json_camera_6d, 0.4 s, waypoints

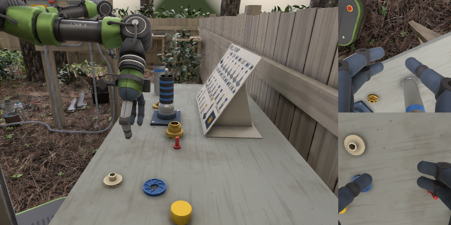R -94 41 599, -4 92 38, 10 -38 92, 59, tips 0 -39 137, 12 37 138, -12 37 138. L -266 -295 1202, -1 93 37, 57 -30 76, 29, tips 0 24 145, 12 -23 147, -12 -23 146. Base. Camera 365, 1 -93 -37
{"right": {"position": [-0.094, 0.041, 0.599], "rotation": [-0.994, -0.073, 0.079, 0.101, -0.377, 0.921], "gripper": 0.059, "thumb": [0.000, -0.039, 0.137], "index": [0.012, 0.037, 0.138], "middle": [-0.012, 0.037, 0.138]}, "left": {"position": [-0.266, -0.295, 1.202], "rotation": [-0.821, -0.215, 0.529, 0.571, -0.299, 0.765], "gripper": 0.029, "thumb": [0.000, 0.024, 0.145], "index": [0.012, -0.023, 0.147], "middle": [-0.012, -0.023, 0.146]}, "base": [0.000, 0.000, 0.000]}

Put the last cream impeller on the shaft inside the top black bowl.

{"right": {"position": [-0.136, 0.124, 0.545], "rotation": [-0.921, -0.155, 0.358, 0.390, -0.337, 0.857], "gripper": 0.059, "thumb": [0.000, -0.038, 0.137], "index": [0.012, 0.036, 0.138], "middle": [-0.012, 0.037, 0.138]}, "left": {"position": [-0.266, -0.295, 1.202], "rotation": [-0.821, -0.215, 0.529, 0.571, -0.299, 0.765], "gripper": 0.029, "thumb": [0.000, 0.024, 0.145], "index": [0.012, -0.023, 0.147], "middle": [-0.012, -0.023, 0.146]}, "base": [0.000, 0.000, 0.000]}
